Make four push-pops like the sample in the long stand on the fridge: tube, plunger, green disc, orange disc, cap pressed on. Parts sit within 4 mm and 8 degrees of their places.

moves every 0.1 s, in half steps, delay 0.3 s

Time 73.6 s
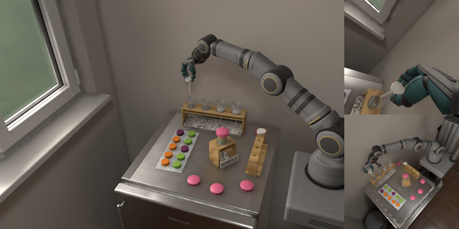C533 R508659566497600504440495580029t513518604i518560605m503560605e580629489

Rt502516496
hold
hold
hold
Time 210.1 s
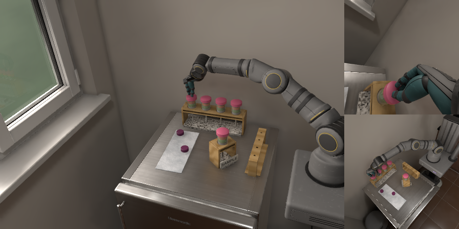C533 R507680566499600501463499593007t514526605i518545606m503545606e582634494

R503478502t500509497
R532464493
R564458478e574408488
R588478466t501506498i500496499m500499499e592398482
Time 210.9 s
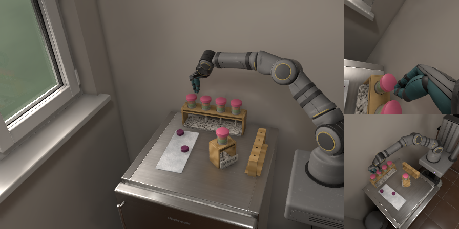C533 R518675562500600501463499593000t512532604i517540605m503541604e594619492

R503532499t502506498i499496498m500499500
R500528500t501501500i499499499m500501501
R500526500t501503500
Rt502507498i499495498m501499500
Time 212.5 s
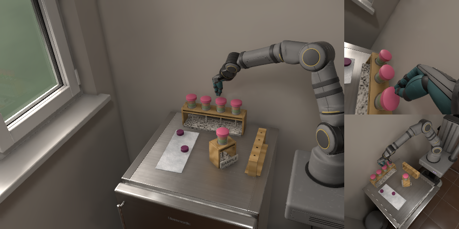C533 R539677553500600501462499593000t511534603i517540605m504541604e608606481

R500524500
R500526500t502505498i500496498m500499499
R500520500t502510497i499493497m500498499
R500498500
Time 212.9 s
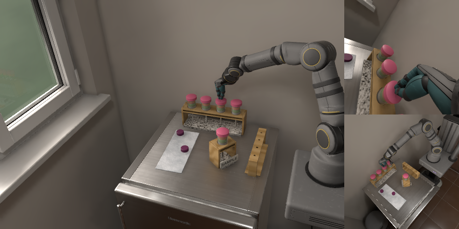C533 R540681553500600501462499593000t511534603i518540605m504541604e607606481

R504476498e515494495
R533464487
R566460474
R586480465
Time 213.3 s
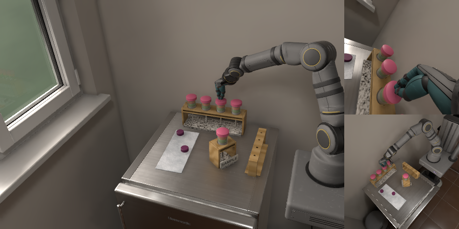C533 R540681553500600500463500593000t512535603i518540605m504541604e607606481

R580500466
R555518477
R530528488m500497499
R511534497
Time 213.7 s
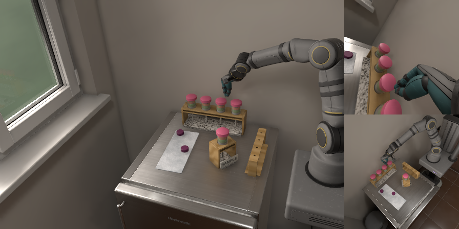C533 R550675549500600501462500593000t512535603i518540605m504541604e614600471

R503532499t501501500i499498500m499500500
R499522502t501500500
R500514500i500499500
Rt502505498i499496498m500498499
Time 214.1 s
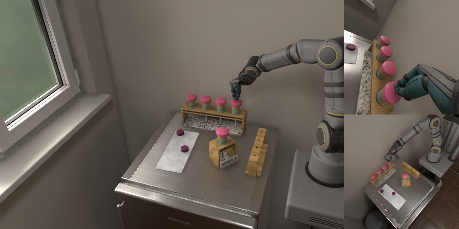C533 R556680547500600500462500593000t512535603i518540605m504540605e614600470

R500514500t503510497i499493497m501497499
hold
hold
R499520502
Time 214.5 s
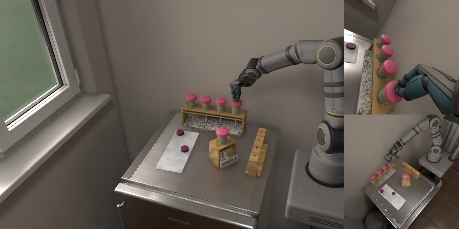C533 R556680547500600501462499593000t511534603i518541605m503540604e614600470

R499524502
R499526502
R499522502
R499500502
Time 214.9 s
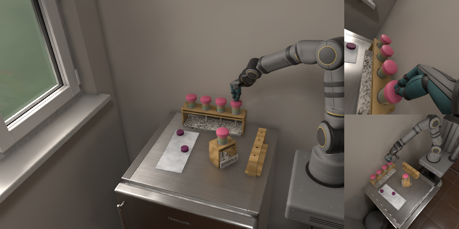C533 R556680546500600501462499593000t511535603i518540605m504540605e614600470

R499478502
R499474502
hold
hold
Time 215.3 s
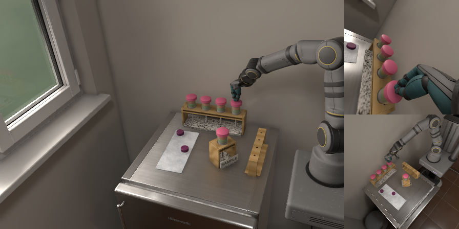C533 R556680547500600500463500593000t512535603i518540605m504540605e614600470

hold
hold
hold
R500498500t502508496m500498498
R500496500t502499500i500503501m499507501
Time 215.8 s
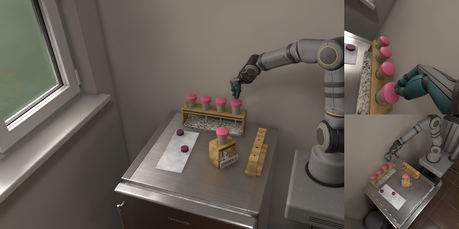C533 R556677547500600500463500593000t512536603i518540605m504540605e615599468

Rt501480502i502522503m499523502
R499500502t501468502i502531502m500532502
Rt500470500i500528500m500524500
R499504502t500482499i498518497m500516498
hold
Ri499504499
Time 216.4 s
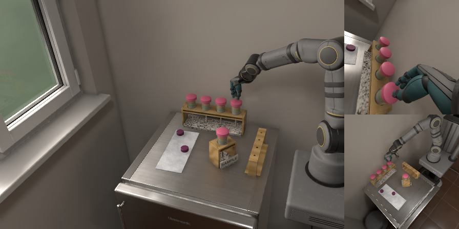C533 R556677547500600500463500593037t513514606i520563608m503565607e615599468

R500502500
R500504500
hold
hold
